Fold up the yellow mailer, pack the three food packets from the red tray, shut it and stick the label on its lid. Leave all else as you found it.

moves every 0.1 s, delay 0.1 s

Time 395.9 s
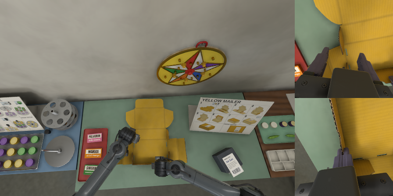C569 R517741235500600500498500600003e591642210 L476726276502600508588502453071e429646198 E500569

L500500504498535502500
L500501504498535501508
L500501504498535501500
L500500504498535502507
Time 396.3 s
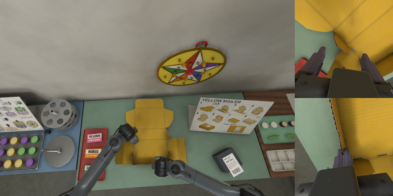C569 R517741235500600500498500600003e591642210 L476727277502600504551502414086e429647203 E500569

L499500505498535502500
L499501504498532502500
L500500502498520501500
hold
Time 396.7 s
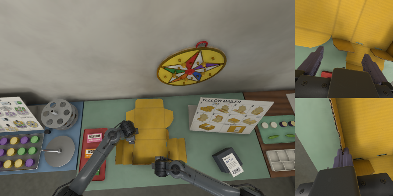C569 R517741235500600500497500600003e591642210 L476727279500600501504501400093e428647210 E500569

hold
hold
L500517500
L500533500500499500500
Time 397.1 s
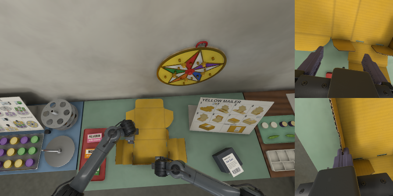C569 R517741235500600500498500600003e591642210 L476727279500600500502500400093e428647211 E500569

L498538501
L498536501501499500500
L499528500
L500518499
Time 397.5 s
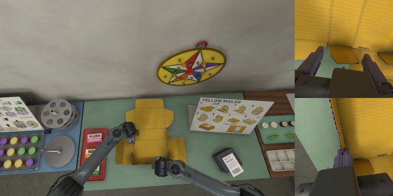C569 R517741235500600500497500600003e591642210 L476744279500600500503500400093e428646218 E500569

L500503497
L500491494
L500487492
L500487491
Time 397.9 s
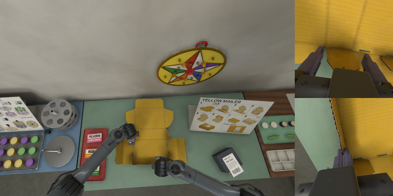C569 R517741235500600500498500600003e591642210 L476744278500600500503500400093e426646216 E500569

L499488490
L500489489
L501491487
L500492486
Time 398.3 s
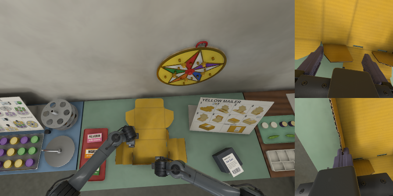C569 R517741235500600500498500600003e591642209 L476738273500600501503501400094e424646210 E500569

L500493485499500500500
L500495484
L500497483
L500498482
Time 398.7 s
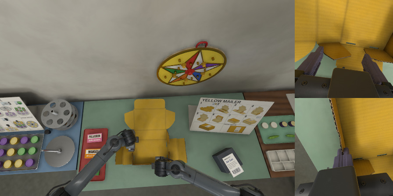C569 R517741235500600500497500600003e591642209 L476735268500600501503501400094e421646205 E500569

L500500481
L500501481
L500503481
L500505481
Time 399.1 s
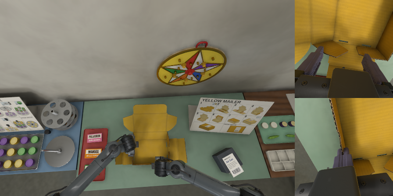C569 R517741235500600500497500600003e591642209 L476734261500600501503501400094e417645201 E500569

L500506482
L500508482498500500478
L500508488
L499508494
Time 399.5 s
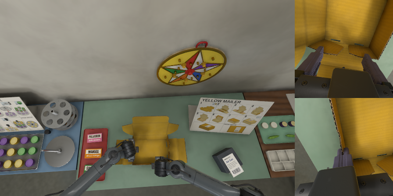C569 R517741235500600500497500600003e591642209 L477735254500600502503502400093e414644200 E500569

L499508499
L499508499
L500507499
L500508499
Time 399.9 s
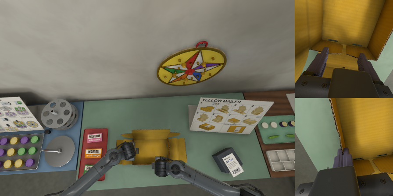C569 R517741235500600500497500600003e591642210 L477736254500600501503501400071e415644200 E500569

hold
hold
R500500500500500500500
hold
hold
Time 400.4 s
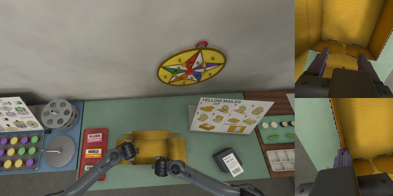C569 R517741235500600500497500600003e592642210 L477736254500600501503501400070e415644200 E500569

hold
R500500500500500500519
hold
hold
hold
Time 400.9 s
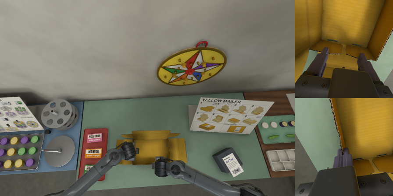C569 R517741235500600501497499600012e592642210 L477736254500600501503501400071e415644200 E500569

R501500500
hold
R501494501500501500506
R501478501
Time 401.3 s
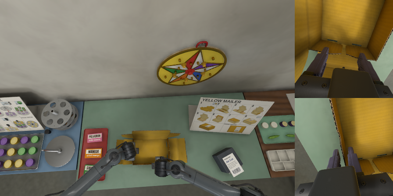C569 R517740235500600501498499600028e592642209 L477736254500600501503501400071e415644200 E500569

R503467503499505500511
R509465508499516500500
R515469514500526500510
R520476516500530499500
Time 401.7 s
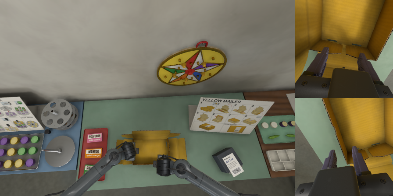C569 R521725239499600500520500598049e594640198 L477736254500600501503501400071e415644200 E500569

R521480517500532499508
R523483517500533500500
R527486517500533500503
R535492515500532499500
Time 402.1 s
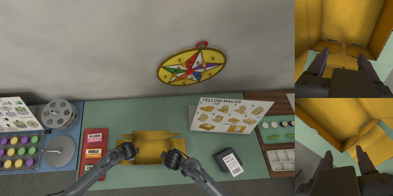C569 R531717246499600500564501577060e588639182 L477736254500600501503501400071e415644200 E500569

R542497514500530499500
R546501512501528500500
R548503511501526500500
R549504510500526499500
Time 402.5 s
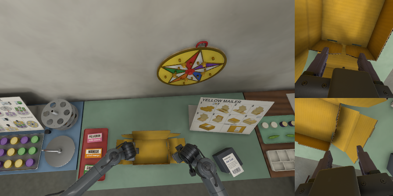C569 R551717252499600500591501542060e577637170 L477736254500600501503501400071e415644200 E500569

R548504511500526499500
R548504511500526499500
R540503509500522499500
R521501505501511500500
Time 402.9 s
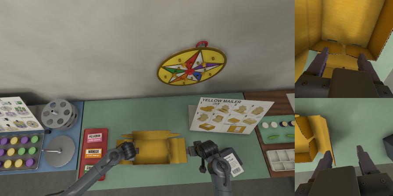C569 R570719255500600499600500505060e563639171 L477736254500600501503501400071e415644200 E500569

hold
R501500501500500499500
hold
hold
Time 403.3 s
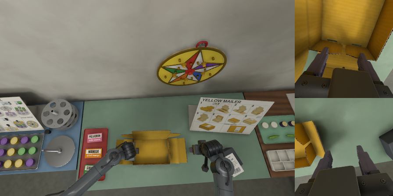C569 R572719256500600500600500502060e562639171 L477736254500600501503501400071e415644200 E500569

hold
hold
R500500502
R500499502
hold
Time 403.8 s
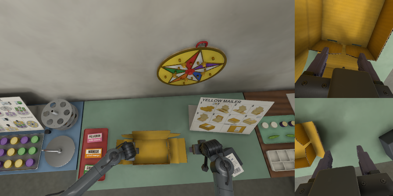C569 R572719257500600500600500503060e563640172 L477736254500600501503501400071e415644200 E500569

hold
R500502500
R499512500
R499521500
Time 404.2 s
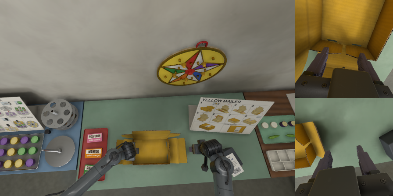C569 R571721257500600500600500503060e564640172 L477736254500600501503501400071e415644200 E500569

R499525500
R496523500
R487509500
R478495499
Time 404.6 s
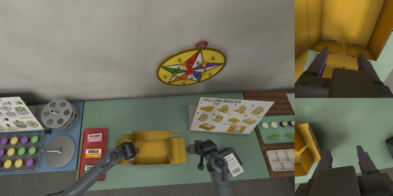C569 R570730256500600500600500503060e569640174 L477736254500600501503501400071e415644200 E500569

R473488499
R472488499
R472491500
R471493500
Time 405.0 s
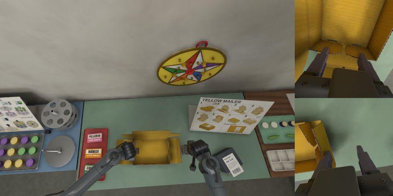C569 R556725256500600500600500503060e572639173 L477736254500600501503501400071e415644200 E500569

R470495499
R470497499
R471501499
R471506500
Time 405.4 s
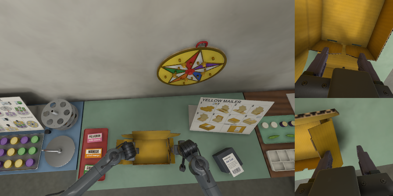C569 R543724256500600500600500503060e577640177 L477736254500600501503501400071e415644200 E500569

R474513500500500501500
R478518500500500502500
R484518500500500505500
R490516500500500507500
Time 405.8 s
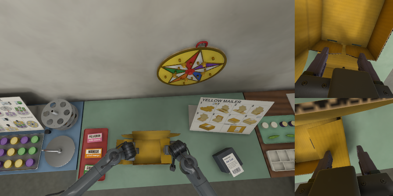C569 R533730256497600500600503503060e574642181 L477736254500600501503501400071e415644200 E500569

R494516499500500508500
R496516499500499508460
R499512500499500508460
R502507500499500508460
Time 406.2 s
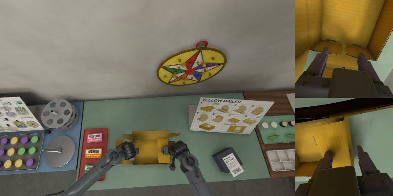C569 R531736256484599499599516503057e564642179 L477736254500600501503501400071e415644200 E500569

R504505500500500507460
R505506500500500507460
R503507500500500507470
R501506499500500507500
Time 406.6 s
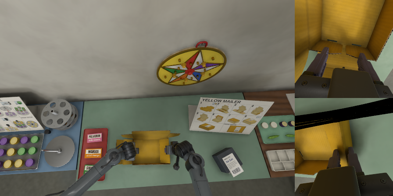C569 R533738256474596499596526503013e557642179 L477736254500600501503501400071e415644200 E500569

R497505499500500505500
hold
hold
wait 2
R498507499500500501504
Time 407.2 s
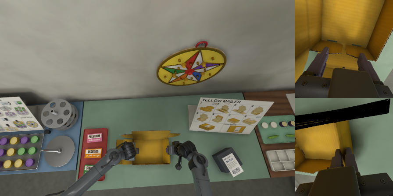C569 R533738256470595500595530503012e554642179 L477736254500600501503501400071e415644200 E500569

R498510499
R498512499
R498515499
R498517499
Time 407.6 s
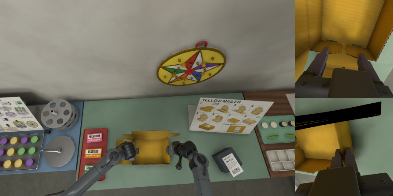C569 R533739256469595500595531503014e554643180 L477736254500600501503501400071e415644200 E500569

R499516498499500499504
R499516498499500499500
R499516498500500499504
hold
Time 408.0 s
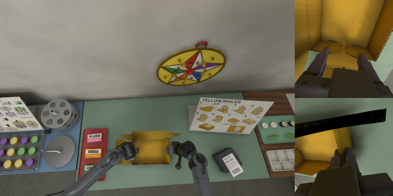C569 R533741256469595500595531503016e555643181 L477736254500600501503501400071e415644200 E500569

R499515498499500499504
R499513498499500499504
hold
R500511498500500500504
